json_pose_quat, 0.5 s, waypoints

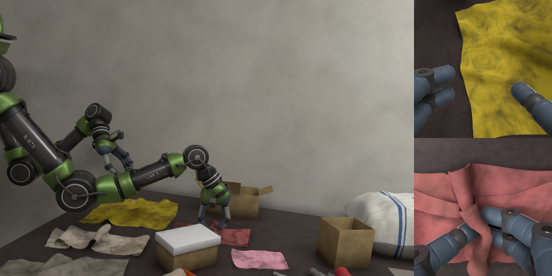R 662 -454 16, 0 1 -100, -81 58 1, 0, tips 0 -9 143, 12 7 145, -12 7 145. L 504 -94 120, 51 -35 -79, -72 -67 -17, 54, tips 0 36 146, 12 -35 147, -12 -35 147. Camera 80 -1264 444, 55 83 -14, 84 -54 8
{"right": {"position": [0.662, -0.454, 0.016], "rotation": [0.001, -0.457, 0.889, 0.004], "gripper": 0.000, "thumb": [0.000, -0.009, 0.143], "index": [0.012, 0.007, 0.145], "middle": [-0.012, 0.007, 0.145]}, "left": {"position": [0.504, -0.094, 0.120], "rotation": [0.052, 0.856, -0.400, 0.322], "gripper": 0.054, "thumb": [0.000, 0.036, 0.146], "index": [0.012, -0.035, 0.147], "middle": [-0.012, -0.035, 0.147]}}

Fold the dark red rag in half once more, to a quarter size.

{"right": {"position": [0.664, -0.454, 0.036], "rotation": [0.005, -0.453, 0.891, 0.001], "thumb": [0.000, -0.008, 0.144], "index": [0.012, 0.005, 0.145], "middle": [-0.012, 0.005, 0.146]}, "left": {"position": [0.504, -0.094, 0.121], "gripper": 0.055, "index": [0.012, -0.036, 0.147], "middle": [-0.012, -0.036, 0.147]}}
